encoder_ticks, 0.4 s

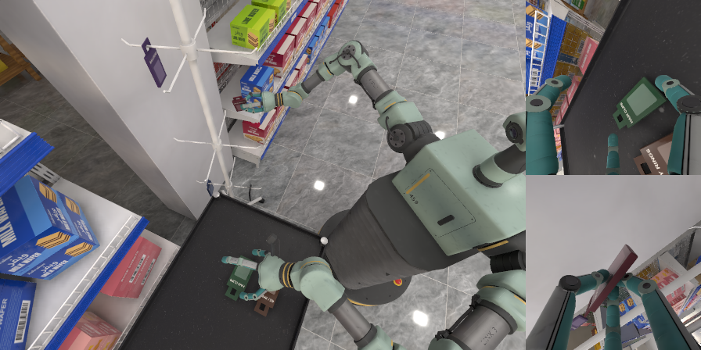R joints 13 102 -61 90 -56 -43 73, 452 -732 894, 94 -31 -16, 23 89 -39, 6, tips 0 -15 147, 4 5 146, -10 5 145. L joints 89 20 -90 91 -147 59 -86, 676 -49 931, 68 -44 -59, -73 -51 -46, 131, tips 0 73 147, 64 -37 147, -63 -37 147. Torso joints 254. Camera 652 76 1678, -17 -47 -87, -94 35 -1
2197,3207,1358,3077,1413,1558,2883,6,0,-15,147,4,5,146,-10,5,145,3063,2270,1024,3081,372,2717,1066,131,0,73,147,64,-37,147,-63,-37,147,254

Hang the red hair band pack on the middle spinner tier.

2232,3043,1429,2939,1404,1592,2780,0,0,0,139,0,-8,140,-8,-1,142,3063,2271,1025,3082,371,2717,1067,130,0,73,147,64,-36,147,-63,-37,147,254
